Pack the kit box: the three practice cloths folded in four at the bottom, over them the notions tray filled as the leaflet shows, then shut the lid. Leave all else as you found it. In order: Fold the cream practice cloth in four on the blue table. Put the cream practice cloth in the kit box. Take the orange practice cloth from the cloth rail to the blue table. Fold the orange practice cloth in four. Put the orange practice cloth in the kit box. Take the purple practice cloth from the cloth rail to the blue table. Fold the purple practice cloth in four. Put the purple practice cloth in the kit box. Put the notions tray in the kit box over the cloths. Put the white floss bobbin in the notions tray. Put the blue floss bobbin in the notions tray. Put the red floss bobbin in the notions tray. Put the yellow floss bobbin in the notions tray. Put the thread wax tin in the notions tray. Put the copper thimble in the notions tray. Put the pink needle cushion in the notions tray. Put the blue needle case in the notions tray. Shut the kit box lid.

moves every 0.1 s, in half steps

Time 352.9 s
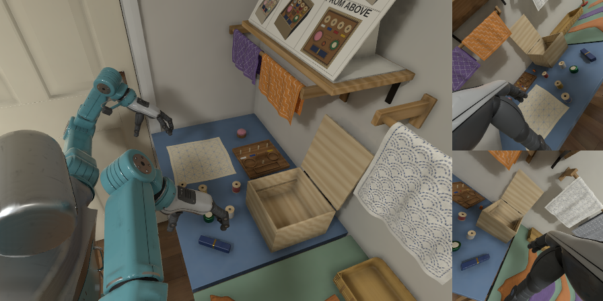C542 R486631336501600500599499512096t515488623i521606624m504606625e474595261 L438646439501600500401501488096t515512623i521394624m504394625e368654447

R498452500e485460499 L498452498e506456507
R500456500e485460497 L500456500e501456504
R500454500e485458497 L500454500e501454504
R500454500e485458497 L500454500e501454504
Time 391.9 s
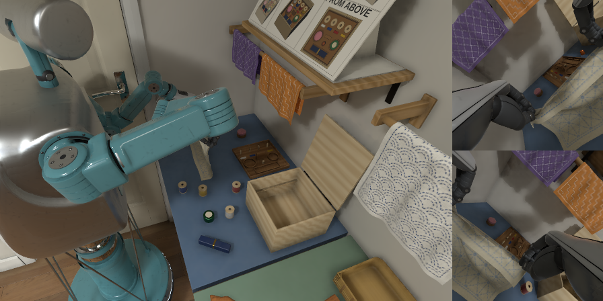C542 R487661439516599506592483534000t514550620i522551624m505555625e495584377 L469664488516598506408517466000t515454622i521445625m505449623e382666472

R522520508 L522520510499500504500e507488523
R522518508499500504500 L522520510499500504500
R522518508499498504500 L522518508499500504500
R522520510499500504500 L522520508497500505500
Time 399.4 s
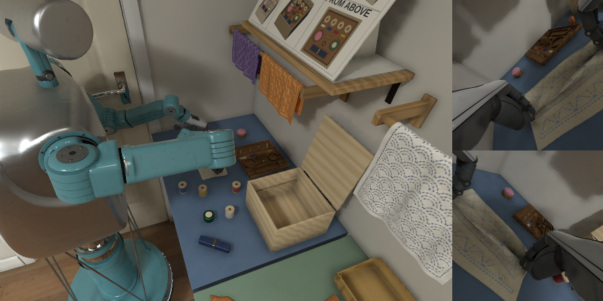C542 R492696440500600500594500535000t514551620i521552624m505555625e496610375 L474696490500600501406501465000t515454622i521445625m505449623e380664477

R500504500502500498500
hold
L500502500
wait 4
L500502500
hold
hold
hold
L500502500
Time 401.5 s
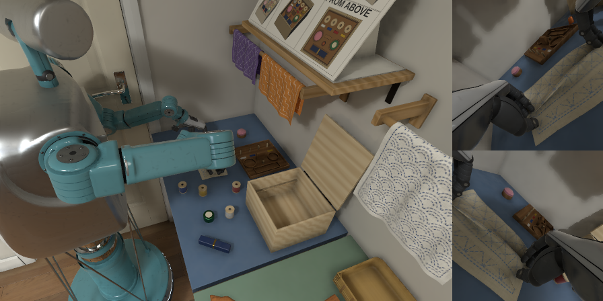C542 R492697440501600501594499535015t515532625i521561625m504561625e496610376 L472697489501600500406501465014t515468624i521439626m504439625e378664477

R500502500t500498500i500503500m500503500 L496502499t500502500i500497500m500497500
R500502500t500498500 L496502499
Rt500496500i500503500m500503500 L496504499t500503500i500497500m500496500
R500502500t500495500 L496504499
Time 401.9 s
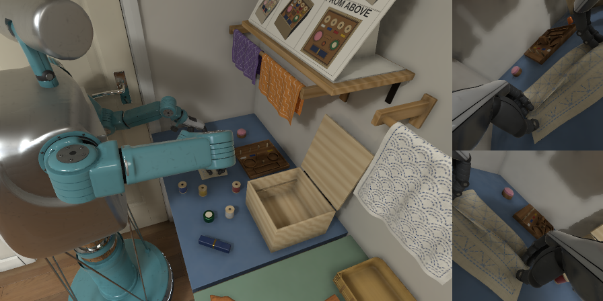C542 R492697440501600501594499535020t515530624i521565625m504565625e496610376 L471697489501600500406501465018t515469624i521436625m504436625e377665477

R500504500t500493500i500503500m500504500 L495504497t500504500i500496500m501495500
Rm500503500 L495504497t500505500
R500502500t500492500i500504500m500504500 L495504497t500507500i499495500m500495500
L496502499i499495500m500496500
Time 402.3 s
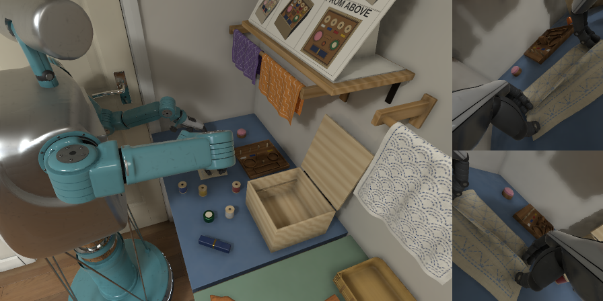C542 R492697440501600501594499535029t515524624i521568625m504569625e496610376 L470697488501600500406501465027t515474624i521432625m504431625e376665477

Rt500492500i500504500m500503500 L494502499t500507500i500494500m500494500
L494504499m500495501
Rt500493500i500503500m500504500 L495504497t500505501i500494501m500495501
L495502497
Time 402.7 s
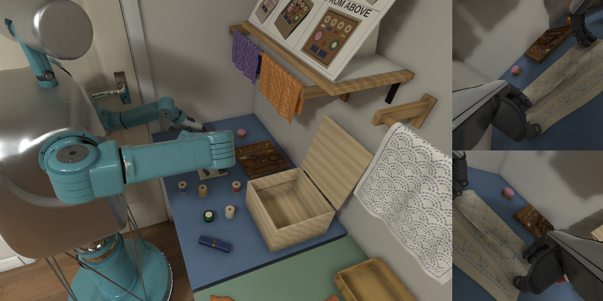C542 R492697440501600501594499535039t515518624i521572625m504572625e496610376 L469697488501600500406501465038t515479624i521426625m504426625e375665477

Ri500502500
hold
R500502500t500505500i500497500m500499500 L500504500t500496500i500503500m500501500
Rt501514499i499492499m500496500 Lt500491499i500507499m500503500
Rt502522496i499487497m500493498 Lt501487497i500509498m500505499
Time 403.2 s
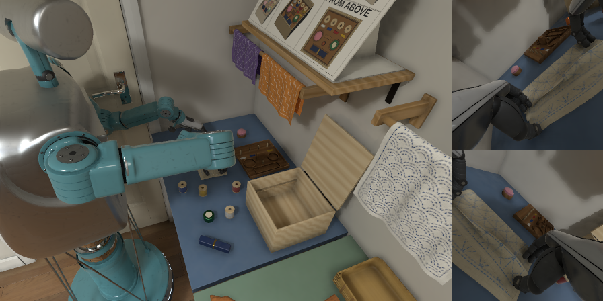C542 R492697440501600501594499535035t515521624i521570625m504572625e496610376 L469697488501600500406501465034t515476624i521428626m504426625e375665477

Rt501519496i499488497m500493498 Lt501491498
Rt500508498i500495499m500495499 Lt500497500i500503500
Rt499498501i500500501m500498501 Lt499502501i500499501
Rt499494503i501502502 Lt499503501m500500501
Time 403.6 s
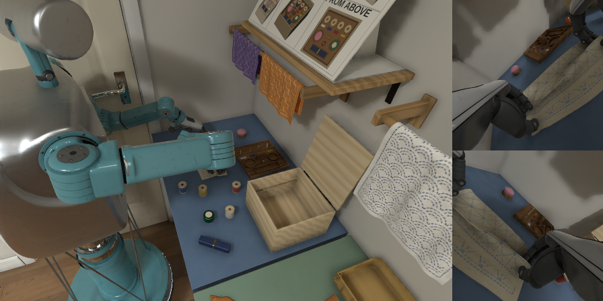C542 R492698440501600501594499535011t516537621i520560623m504565624e496611376 L469697488501600500406501465022t516469623i521433625m504430624e375665477

Rt499494502i500502501 Lm500501501
Rt500496502i500501501m500499501
Lt500501500
Rt500497501
Rt500498500m500499500 Lt500501500
hold
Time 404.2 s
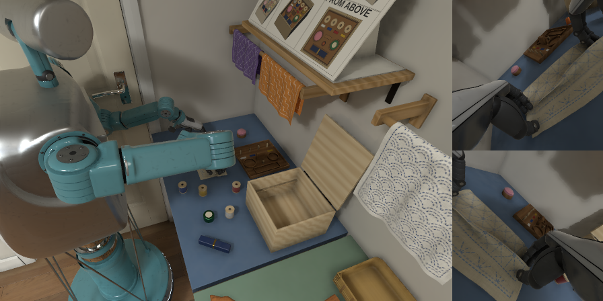C542 R492697440501600501594499535017t515530623i521562625m504564625e496611376 L469697488501600501406501465025t515472624i521433625m504431625e375665477

R500500500 L500500500
R500494500t500498501 L500496500t500501500
R500488500t500498501i500501500m500501500 L500490500i500499500
R500482500t500495501i500506501m500505501 L500484500t500504501i500497500m500498500
R500480500498502502500t500492501i500510501m500509501 L500480500500500502500t500506501i500496500m500497500
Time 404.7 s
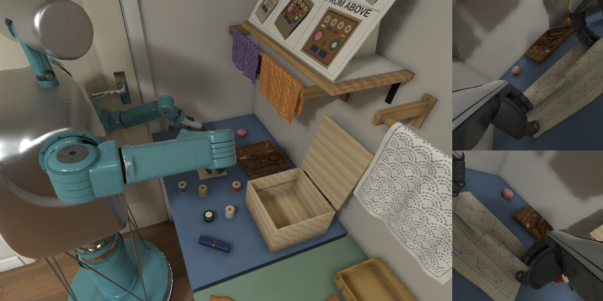C542 R492695440501600501594499535022t515528624i521564625m504565625e497609375 L469696488501600500406501465027t515473624i521431625m504430625e375665477

R500478502t500492500i500510500m500509500 L500478500499500504500t500506500i500496500m500497500
R497480503499500504500t500497500i500504500m500503500 L500480498497500505500t500503500i500499500m500499500
R492484502497500507500t500499500i500501500m500501500 L497484495497500507500
R488486501496500509500t500501500i500499500m500498500 L497486495498500509500t500497500
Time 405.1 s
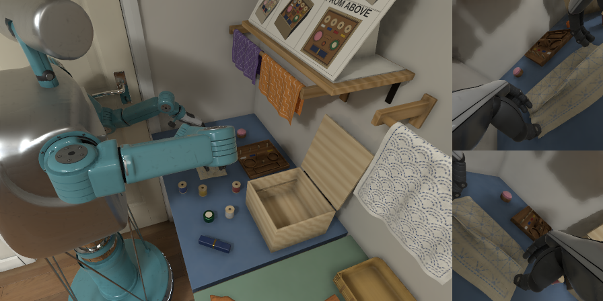C542 R491691440498600499594502534036t515521624i521572626m504572626e497606375 L468692487497600499406497465035t515478624i521428625m504428625e377664478

R484488501498500509500t500501500m500499500 L496488493498500509500t501492499i500503500m500502500
R482492500497500507500t500504500i500498500 L494492493497500507500t500498500i501500500m500501500
R482496500497500507500t501509498i500495499m500498499 L494494493497500507500t501493498i500505499m500503499
R484496499t500503500i500498500 L494496493497500505500t500502500i500501500m500502500
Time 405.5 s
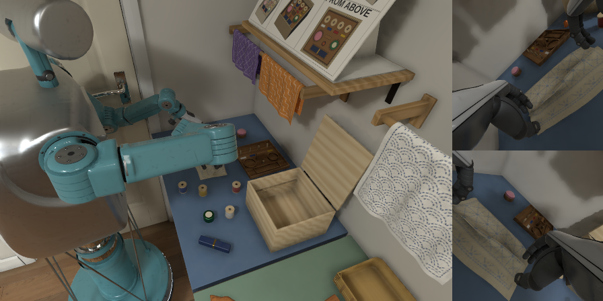C542 R487689440492600497594508534029t515526624i521569625m504571625e497605375 L467690486492600497407492465028t516473624i521431625m504430625e380663479

R488498501499500504500t500499500m500499500 L497498495499500504500t500498500i500501500m500501500
R492498500 L497500497t500494499i500503499m500502499
Lt499503501i500499501m500500501
R498500500 Li500498501m500499501
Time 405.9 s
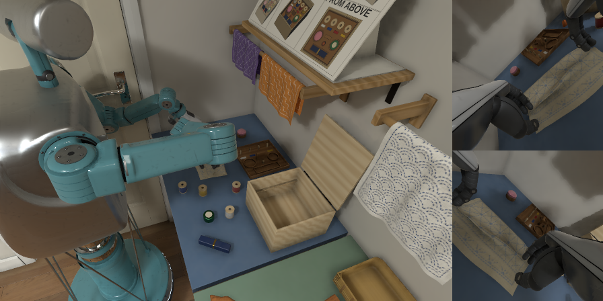C542 R486689440490599497593510534029t515525624i521569625m504570625e497605375 L466689485490599497407490465022t516470623i521433625m504432625e380663479

hold
Lt500502500
hold
R498504498 L500502500
R494506499 L498504498
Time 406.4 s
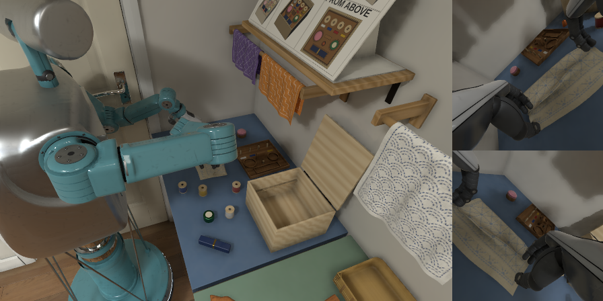C542 R485689440490599497593510534030t515525624i521569625m504570625e497605375 L466689485490599497407490465030t515475624i521431625m504430626e380663479

R489510498 L497508497498500500500
R489510498 L499510494
R489512496 L499512494
R487512497 L499512494
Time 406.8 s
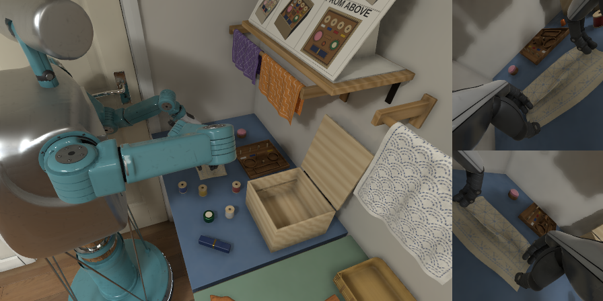C542 R483691440490599497593510534030t515525624i521569625m504570625e496607376 L466691484490599496407489465030t515475624i521431625m504430626e379664478

R487512497 L497512495
R487512499498498500500 L497512495
R489512498 L496510493
R489512498 L499510494
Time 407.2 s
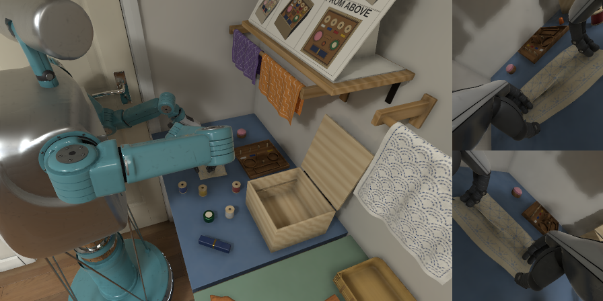C542 R480694439490599496593511535030t515525624i521569625m504570625e496609377 L465694483490599496407489465030t515475624i521431625m504430626e378664477

R491510498 L499508496
R491508498 L500506498
hold
L500502498
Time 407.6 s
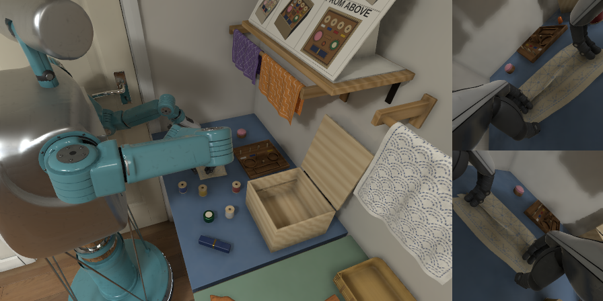C542 R479695439490599496593511535030t515525624i521569625m504570625e495610378 L465695482490599496407489465030t515475624i521431625m504430626e378665476

hold
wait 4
R500502500 L500502500
hold
R500504500 L500504500
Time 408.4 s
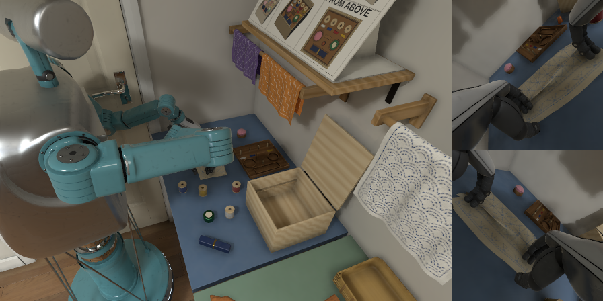C542 R479696439490599496593511535030t515525624i521569625m504570625e495610378 L465695482490599496407489465030t515475624i521431625m504430626e377665476

hold
R500502500
L500502500
R500502500
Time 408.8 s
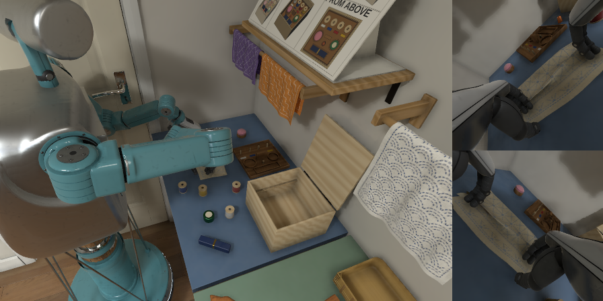C542 R479696439490599496593511535030t515525624i521569625m504570625e495610378 L465696482490599496407489465030t515475624i521431625m504430626e377665476

L498504500
R498502498 L498504498
R494502499 L496502499
R491502498 L493502497
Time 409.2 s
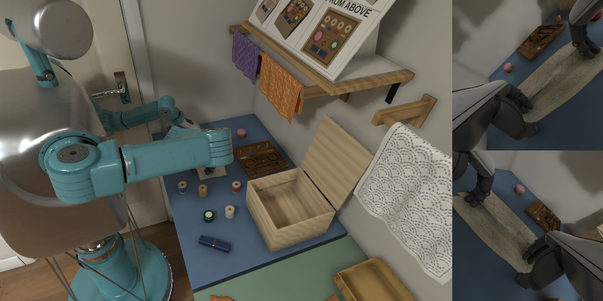C542 R478696439490599496593511535030t515525624i521569625m504570625e495611378 L465696482490599496407489465030t515475624i521431625m504430626e377665476

R493502497 L491504498
R493502497 L491504498
R491504498 L491502498
R491504496 L491502498
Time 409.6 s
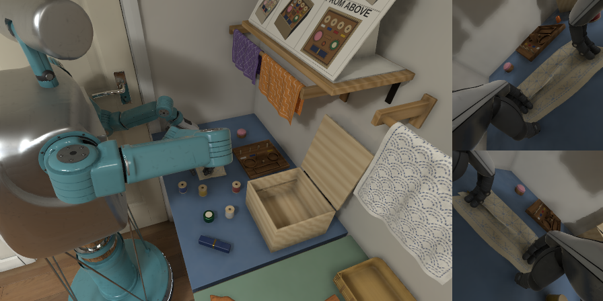C542 R477697438490599496593510535030t515525624i521569625m504570625e494611379 L463697481490599496407490465030t515475624i521430625m504430626e375665476

R491502496i501500500 L491502498
R491502496 L491502498m499501499
R491502496m500499500 L493502497
R491502498 L493502497i500501500
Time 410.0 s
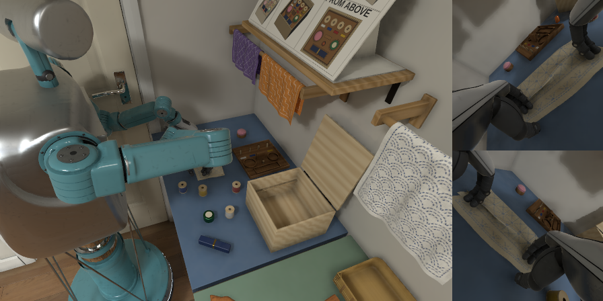C542 R475697438491599496593510535030t515525624i522569625m504570625e494611379 L461697481490599496407490465029t515475624i521430625m504431625e374666476

R491502498 L493502495m500499500
R491500498 L491502496
R491502496 L491502498
L494502499
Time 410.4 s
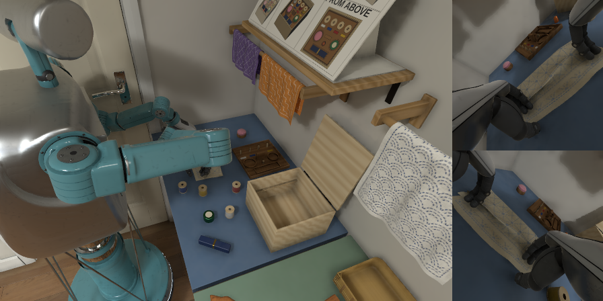C542 R473697437490599496593510535029t515525624i522569625m504569625e494612379 L460697480490599496407490465029t515475624i521431625m504431625e372666475

Ri499500500
hold
hold
R500496500t500499500i500501500m500501500 L502498500
R500492502500500500500t500498500i500503500m500502500 L502492500500500498500
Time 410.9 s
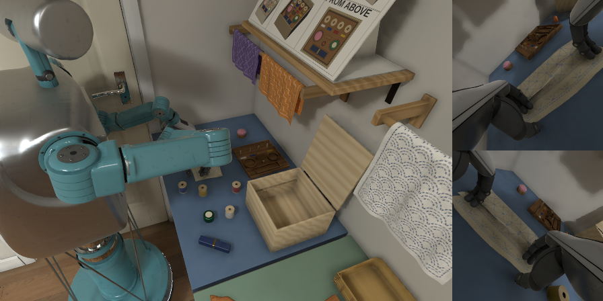C542 R473696437490599496593511535030t515524624i521570625m504569625e494611379 L460696480490599496407489465029t515475624i521431625m504430625e372666475

R503486503502502498500 L504488499m500500501
R505482503t500497500i500502500m500503500 L506484499502500498500
R507482505502500498500m500502500 L508482498501502496500
R510486508503500495500t500498500i500501500m500502500 L510486498501502496500i500501500
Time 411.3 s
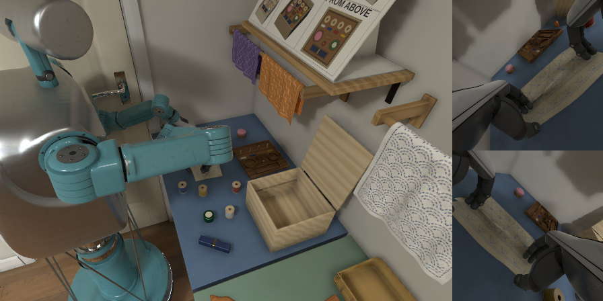C542 R474693438492600497593508535036t515521624i521572625m504572625e494609379 L461693480493600497406492466029t515475624i521431625m504430626e373666476

R510490510i500501500 L512492499503500495500i500500499m500501500
R513494512501500496500t500498500i500502500m500502500 L514494499i500499500
R517496511m500501500 L516496499501500496500i500499500
R517498511502500498500m500501500 L516498499
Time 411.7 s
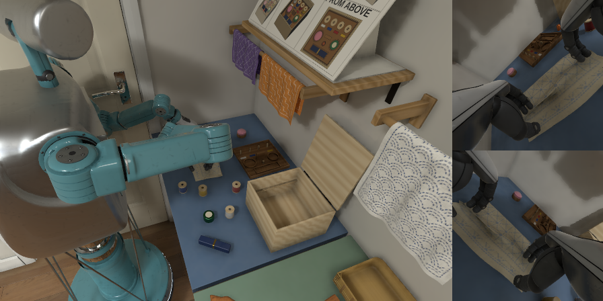C542 R477692440495600498594506535039t515520624i521574625m504574625e494608380 L464692479496600498406495466029t515475624i521431625m504431626e374666475

R517498511 L514498499502500498500
R517498511502500498500t500499500i500501500m500501500 L515498501502500498500
R517498511m500501500 L515500501501500496500i500501500
R515498511502500498500t500498500i500502500m500502500 L514500499501500496500
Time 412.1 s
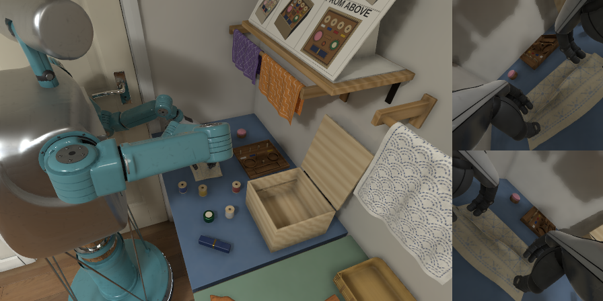C542 R481691442496600499594504534041t515519624i521575625m504575625e494608380 L467692479498600499406497466029t515475624i521431625m504431626e376666475

R515498511501500496500 L514498499501500496500
R515500511 L516500499501500496500
R512508510 L514506499
R509514506 L510512498
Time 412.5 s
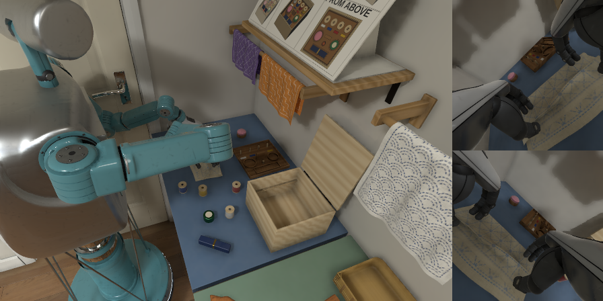C542 R484692444497600501593502536043t515518624i521576625m504576625e494608380 L470693480500600498406499466028t515475624i521432625m504431626e378666474

R505518505497502497500 L508514498504498499500
R505520503 L506516499
R503518503 L504512499
R500512502 L502508498
